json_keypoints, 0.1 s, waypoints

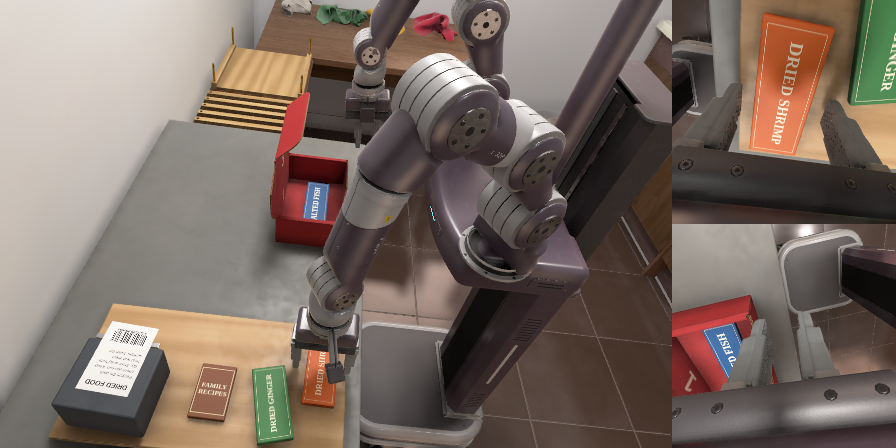R 284 -172 1020, -13 -1 -99, -99 1 13, 28. L 340 345 916, -1 0 -100, 100 -3 -1, 77. Base. Camera 378 731 1636, -4 -71 -71, -99 -5 11
{"right": {"points": [299.3, -170.8, 1139.0, 307.5, -171.7, 1016.9, 259.9, -171.4, 1023.1]}, "left": {"points": [341.5, 346.0, 1036.3, 388.1, 344.2, 915.6, 291.5, 346.8, 917.0]}, "base": [0.0, 0.0, 0.000]}

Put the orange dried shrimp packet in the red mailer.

{"right": {"points": [299.0, -170.6, 1139.0, 307.2, -171.7, 1016.9, 259.6, -171.2, 1023.2]}, "left": {"points": [340.6, 345.5, 1027.0, 386.2, 344.1, 906.5, 292.6, 346.7, 907.4]}, "base": [0.0, -0.3, 0.000]}
